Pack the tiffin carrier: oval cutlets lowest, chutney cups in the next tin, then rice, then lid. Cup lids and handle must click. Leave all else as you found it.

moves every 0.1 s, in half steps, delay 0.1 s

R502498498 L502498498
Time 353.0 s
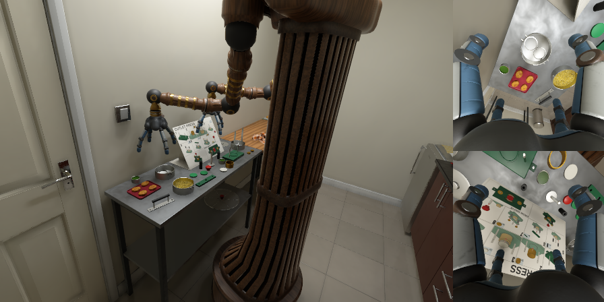C523 R481618631500600500426500433195t500390679i609500679m500609679r391500679e583553652 L409625554500600500574500567196t500610679i610500679m500390679r390500679e513561566

R502486498t500506500i494500500m500494500r506500500 L505494489
R502468498t500512500i489500500m500489500r511500500 L511488473
R500442498t500511500i489500500m500489500r511500500 L520478450
R500414498t500508500i489500500m500489500r511500500 L526466427
R498398498500502500500t500505500i489500500m500489500r511500500e477444540 L530458413e499494506
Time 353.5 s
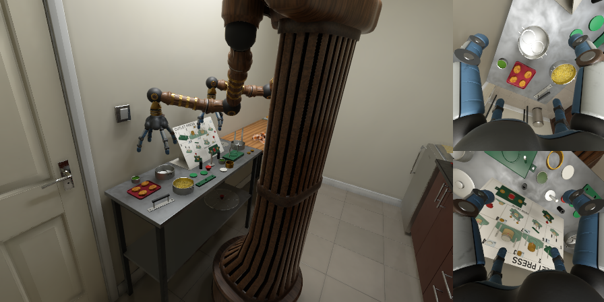C523 R481609631500600500426500433175t500403679i597500679m500597679r403500679e583551654 L412621547500600500574500567196t500610679i610500679m500390679r390500679e514563564

R496398500500506500500t500505500i489500500m500489500r511500500e473408563 L529454409e483464540
R496410504500516498500t500506500i489500500m500489500r511500500e471398563 L522452410e465444560
R493424505498528498500t500507500i489500500m500489500r511500500e474406551 L518452409e449436561
R491430505498534500500t500508500i489500500m500489500r511500500e477416540 L516450409e433432557
R492430503498536500500t500508500i489500500m500489500r511500500e480430530 L513450407e418428551
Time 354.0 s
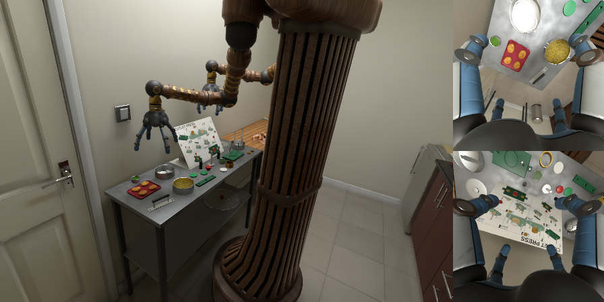C523 R480582632500600501414500449145t500414679i579500679m500578679r422500679e576525669 L419607520499600501574500567196t500610679i610500679m500390679r390500679e505550576

R492430503498536500500t500509500i489500500m500489500r511500500e479432524 L511448407e405424541
R489432505500536500500t500509500i488500500m500488500r512500500e479432522 L509446406e401436523
R487434507500536500500t500509500i488500500m500488500r512500500e480428520 L509446406e399444507
R485434506498536500500t500509500i489500500m500490500r510500500e481440512 L507446406e394440498
R485432508498534500500t500511500i495500500m500495500r505500500e479454506 L500444409e389440487
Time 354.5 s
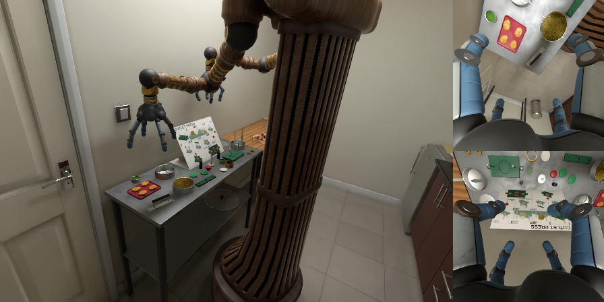C523 R476564634500600500402500482113t500428679i561500679m500561679r439500679e571506675 L422593495500600501574500567196t500610679i610500679m500390679r390500679e477532581

R485434510500534500500t500512500i497500500m500496500r504500500e481442508 L492442413e386436477
R483436512500536500500t500501499i497500499m500497499r503500499e481434508 L485444420e397448468
R483434512500536500500t500508498i485500496m500485496r515500496e479448504 L482450429e409442468
R485440510500532500500t500504500i499500500m500499500r501500500e482454500 L484462446e432446476
R487446511500528500500m500503501r497500501e484440502 L488472466e464470484
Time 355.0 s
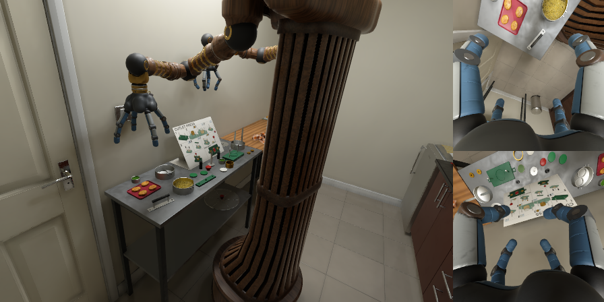C523 R471547637500600500401500513092t500440678i551500677m500551677r449500677e567494677 L418580476500600501574500567196t500610679i610500679m500390679r390500679e453520574

R491458509500522500500t500501501e488448501 L494484483e489492495
R495472507500516500500e492476499
R499486506e496490500
R502496502500502502500i501500500m500501500r499500500e500500500
hold
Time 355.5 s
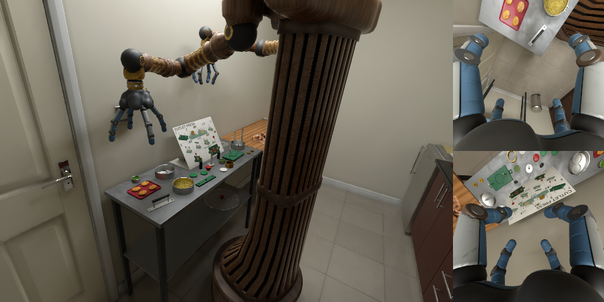C523 R468540639500600500404500528095t500442679i557500679m500557679r443500679e565483677 L417577473500600500574500567196t500610679i610500679m500390679r390500679e447516571

R504498498
hold
R504498498
hold
R508498499 L504496498
L506496499
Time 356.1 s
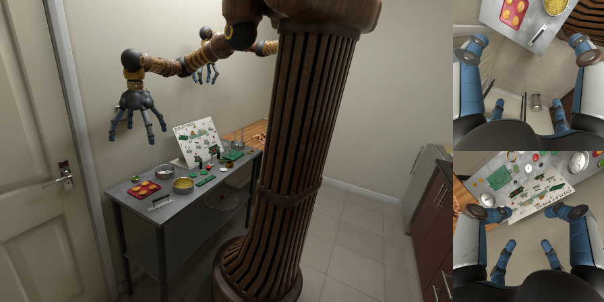C523 R468540639500600500404500529096t500442679i558500679m500558679r442500679e565483677 L417577472500600500574500567196t500610679i610500679m500390679r390500679e447516571

hold
hold
hold
B499502503
B497509514
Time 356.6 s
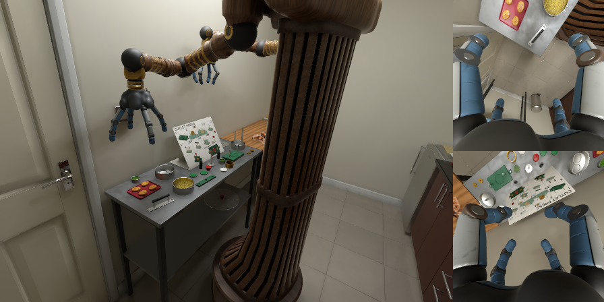C523 R469539639500600500404500528096t500442679i558500679m500558679r442500679e565484677 L417577472500600500574500567196t500610679i610500679m500390679r390500679e447516571

B493519528
B489529542
B486537553
L494506483 B483543562
B481546568
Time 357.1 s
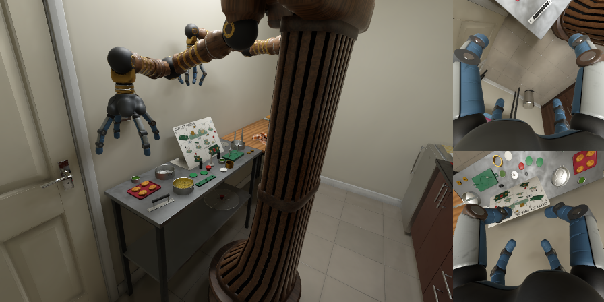C523 R446540609499600499401499514096t500442679i558500679m500558679r442500679e540484663 L419577436500600499563501577196t500610679i610500679m500390679r390500679e435516542

B481547571
B481546570
R509498507500500500500 B482543566
B484538558
B487532549
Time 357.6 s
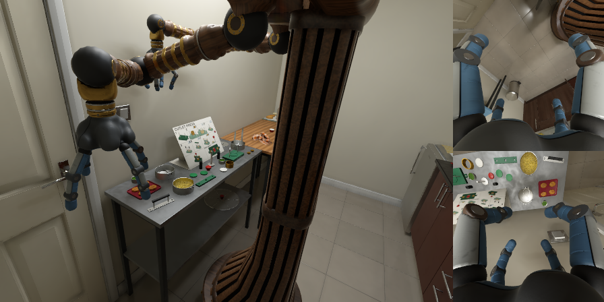C523 R415539540500600500401500485096t500442679i558500679m500558679r442500679e486483616 L438577367500600500539500592196t500610679i610500679m500390679r390500679e423516469

B491524537
R503500508 B495515523
hold
hold
hold
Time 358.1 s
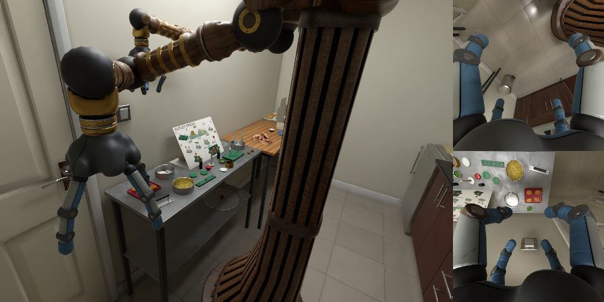C523 R410539522500600500402500478096t500442679i558500679m500558679r442500679e476484603 L446577351500600500532500595196t500610679i610500679m500390679r390500679e424516452

hold
hold
hold
hold
hold
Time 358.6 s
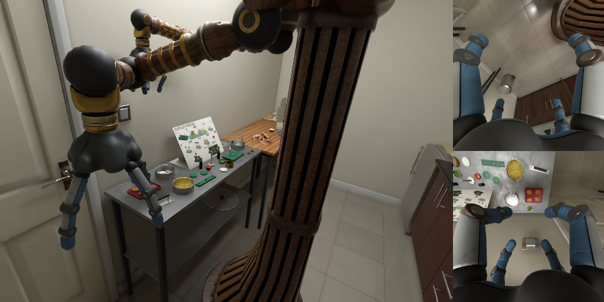C523 R410539522500600500402500478096t500442679i558500679m500558679r442500679e475483602 L446577351500600500532500595196t500610679i610500679m500390679r390500679e424516451

hold
hold
R504500504 L504498504
R504506500e496510496 L504506500e502508504
R504516498e496520496 L504518498e502518504
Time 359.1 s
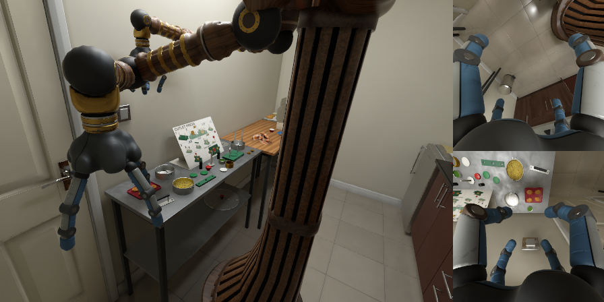C523 R410540522500600500402500478096t500442679i558500679m500558679r442500679e475483602 L446577351500600500532500595196t500610679i610500679m500390679r390500679e424516451

R504528498e498532498 L502530498e501530506
R502538498e498542498 L502538498e501540506
R502548500e498550496 L502548500e503546506
R504552502e498552498 L504552502e505548507
R504546502e498548498 L504544502e503544506
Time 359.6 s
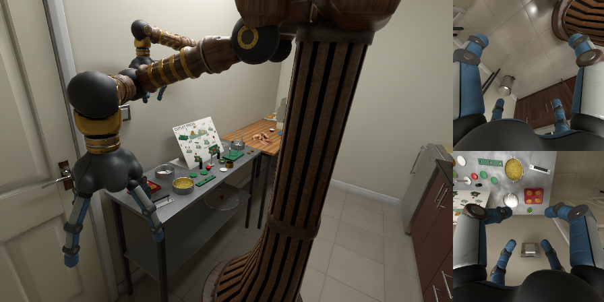C523 R410551522500600500402500478096t500442679i558500679m500558679r442500679e475493602 L446589351500600500532500595196t500610679i610500679m500390679r390500679e424525451

R504542502e498544498 L504542502e503542506
R504538500e498540498 L504538500e501540506
R504540500e498544498 L504540500e501542506
R504540500e498546498 L502540500e501542506
R504540500e498544498 L502538500e501542506
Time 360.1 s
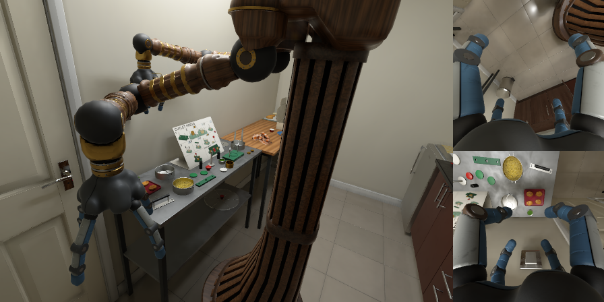C523 R410563522500600500402500478096t500442679i558500679m500558679r442500679e475505602 L446601351500600500532500595196t500610679i610500679m500390679r390500679e424537451

R504540500e498544498 L502540500e501542506
R504540500e498544498 L504540500e501542506
R504540500e498544498 L504540500e501542506
R502540502e498544498 L502540500e501542506
R502538502e498544498 L502538502e501542506
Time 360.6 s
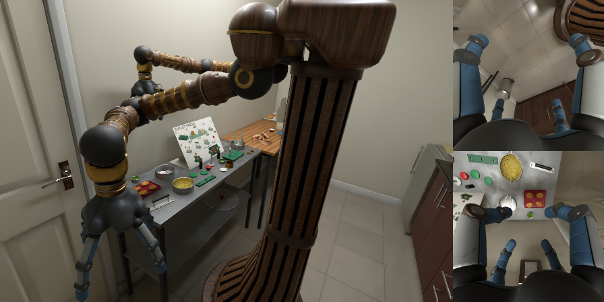C523 R410576522500600500402500478096t500442679i558500679m500558679r442500679e475519602 L446614351500600500532500595196t500610679i610500679m500390679r390500679e424552451

R504530500e496540496 L504530502e499538506
R504520500e496528496 L504520500e500526504
hold
hold
hold
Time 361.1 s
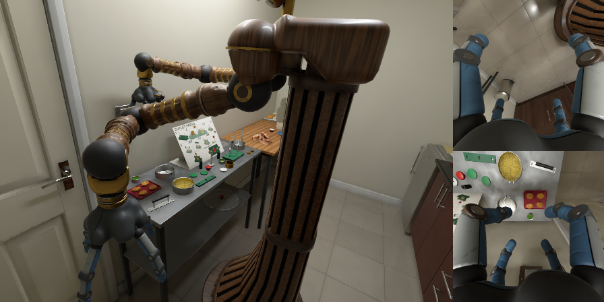C523 R410581522500600500402500478096t500442679i558500679m500558679r442500679e475525602 L446618351500600500532500595196t500610679i610500679m500390679r390500679e424558451

R504502500
hold
R502502502
R502516500 L502500500
R502534498
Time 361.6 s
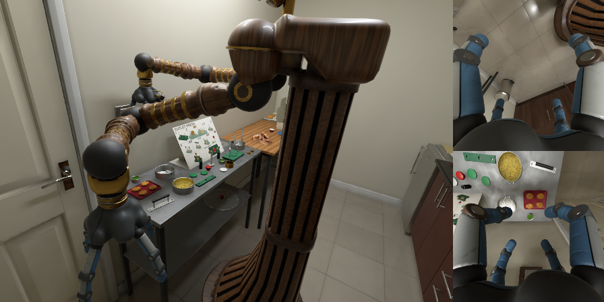C523 R410583522500600500402500478096t500442679i558500679m500558679r442500679e475526602 L446619351500600500532500595196t500610679i610500679m500390679r390500679e424558451

R502562496
R502588496e503550494
R502602496e505552494
R502602496e505552493
R502602496e505554491
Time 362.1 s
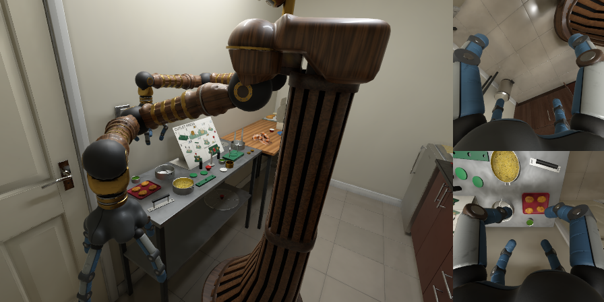C523 R409607520501600500402501478096t500442679i558500679m500558679r442500679e476539600 L446619351500600500532500595196t500610679i610500679m500390679r390500679e424558451

R502602496500498502500e505554489
R504602496e508558487
R504600498e508552487
R502600498
R502600500
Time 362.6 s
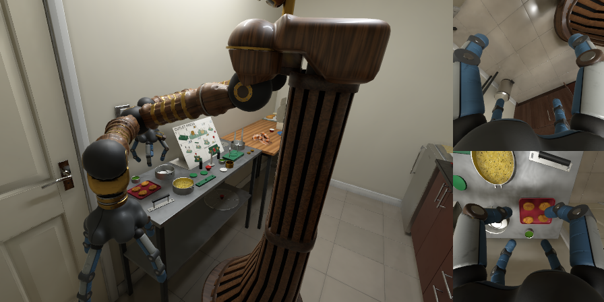C523 R409633520500600500403500477096t500442679i558500679m500558679r442500679e478550598 L446619351500600500532500595196t500610679i610500679m500390679r390500679e424558451

R504592500
R504578500e504536482
R502554500e500522486
R502532500e501516490
R504514500
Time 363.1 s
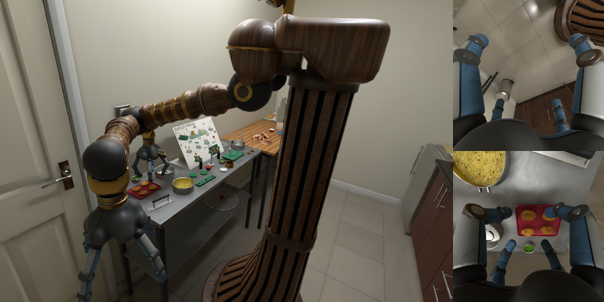C523 R409655519500600500403500477096t500442679i558500679m500558679r442500679e480563593 L446619351500600500532500595196t500610679i610500679m500390679r390500679e424558451

hold
hold
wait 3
R500498500
R500498498
hold
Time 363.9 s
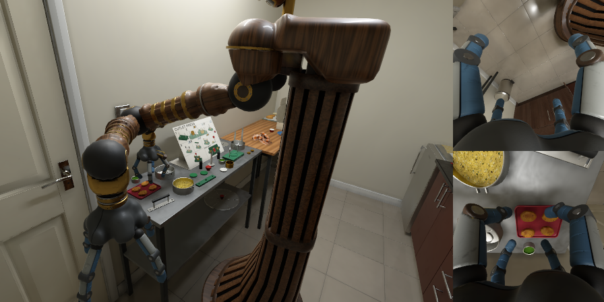C523 R409655519500600500403500477096t500442679i558500679m500558679r442500679e480563593 L446619351500600500532500595196t500610679i610500679m500390679r390500679e424558451

hold
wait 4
R502502502t500506500i494500500m500494500r506500500
R502504502t500512500i488500500m500489500r511500500
R502506500500498500500t500513500i488500500m500488500r512500500
R502506500t500513500i488500500m500488500r512500500
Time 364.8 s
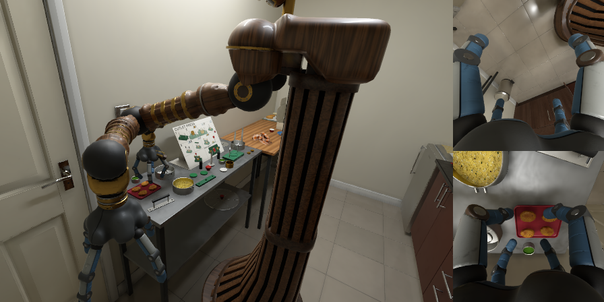C523 R409656519500600500403500477080t500451679i550500679m500550679r450500679e480563593 L446619351500600500532500595196t500610679i610500679m500390679r390500679e424558451

R504506502t500513500i487500500m500488500r512500500
R504506502t500511500i487500500m500488500r512500500
R502506500t500506500i494500500m500494500r506500500
R502506500t500503500i495500500m500494500r506500500
R502508500t500504498i495500498m500496498r504500498
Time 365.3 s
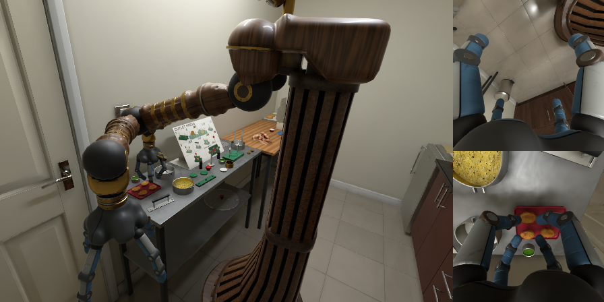C523 R409658519500600500403500476049t500467679i535500679m500536679r464500679e480564593 L446619351500600500532500595196t500610679i610500679m500390679r390500679e424558451

R504512502500498500500t500507497i490500496m500491496r509500496
R504514502t500499500i499500500m500499500r501500500
R502514502t500497502
R502514502t500497502i504500502
R502514502
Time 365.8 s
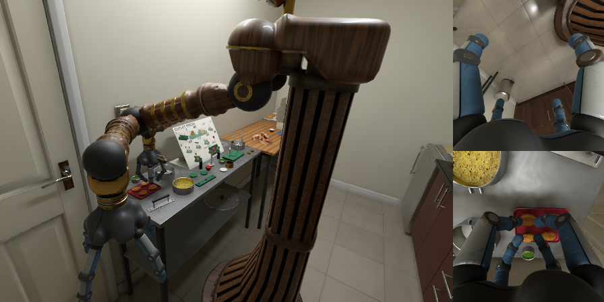C523 R409662520500600500403500476042t500469678i530500678m500531678r469500678e481566592 L446619351500600500532500595196t500610679i610500679m500390679r390500679e424558451

R502514500500498500500
R504516500e497504494
R504524500e497506492
R502530500
R502526500
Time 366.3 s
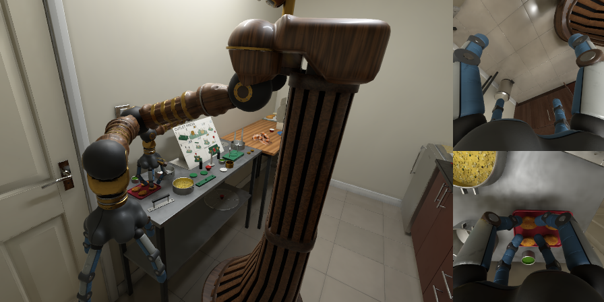C523 R409667520500600500403500475044t500468679i531500679m500532679r468500679e480568590 L446619351500600500532500595196t500610679i610500679m500390679r390500679e424558451

R502518502
R500510504
R500506504
R500506504
R500508504
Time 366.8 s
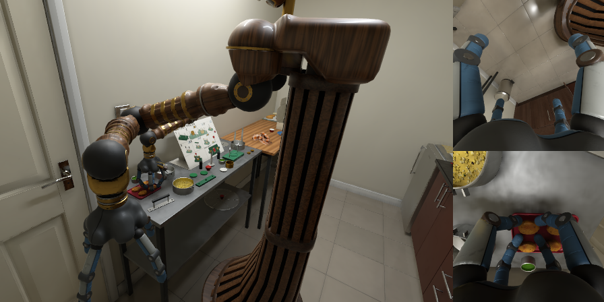C523 R409673520500600500403500475044t500468679i531500679m500532679r468500679e481571589 L446619351500600500532500595196t500610679i610500679m500390679r390500679e424558451

hold
hold
Rt500503500i497500500m500498500r502500500
R502500500t500505500i495500500m500496500r504500500
Rr505500500
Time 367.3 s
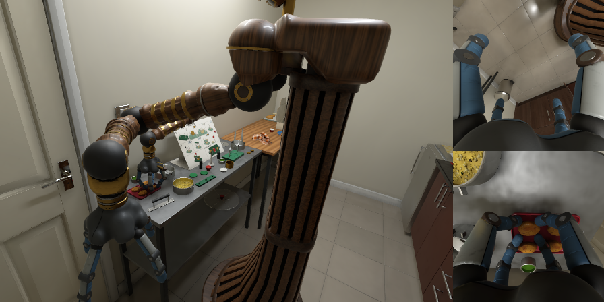C523 R408673520501600500403501475043t500469679i531500679m500531679r469500679e481571588 L446619351500600500532500595196t500610679i610500679m500390679r390500679e424558451

Rt500502499i498500499m500498499r502500499
R502500502t500503499i496500499m500497499r503500499
Rm500497499r503500499
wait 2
R502490500t500502499
R502478500m500497499
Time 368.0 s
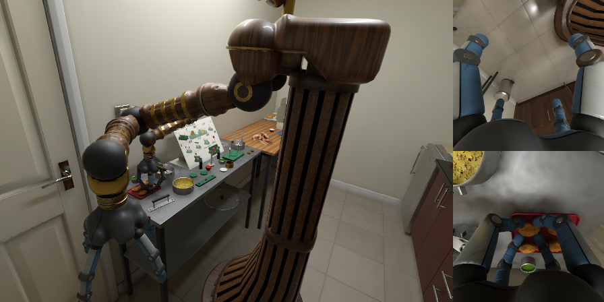C523 R408673520500600500403500475034t500474679i527500679m500528678r472500679e481571588 L446619351500600500532500595196t500610679i610500679m500390679r390500679e424558451

R502460502
R504450502e493474511
R504456500
R502472498
R502486500
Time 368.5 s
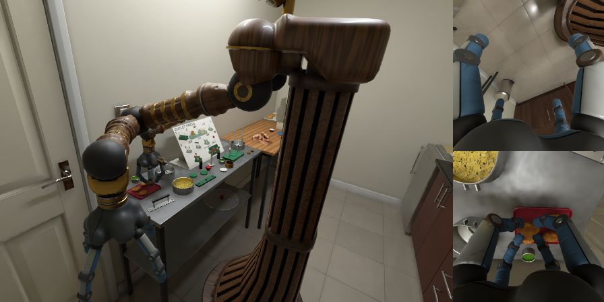C523 R408663520500600500403500475033t500474678i526500679m500527678r473500678e480566591 L446619351500600500532500595196t500610679i610500679m500390679r390500679e424558451

hold
hold
R517496514
R535492530
R557486551e544496555
